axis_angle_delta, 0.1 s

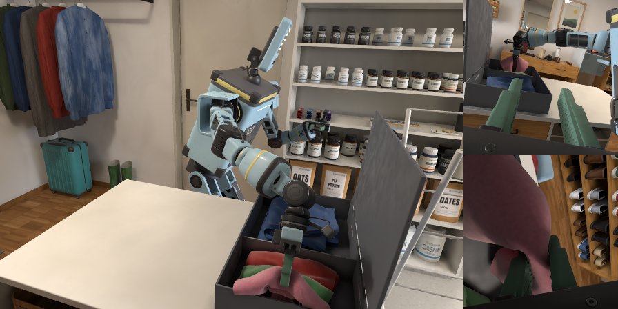R 504 -803 939, 6 -59 -81, 10 -80 59, 17. L 382 196 1063, -2 -99 16, -100 2 0, 40. Base. Camera 611 -1385 1467, -38 86 -35, 91 42 4

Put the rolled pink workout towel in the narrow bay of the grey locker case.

right position: 0.3 0.0 -0.5; rotation: -0.97 -0.14 0.22 0.2; gripper: 1.4
left position: 0.0 0.0 0.0
base: 0.0 0.0 0.0
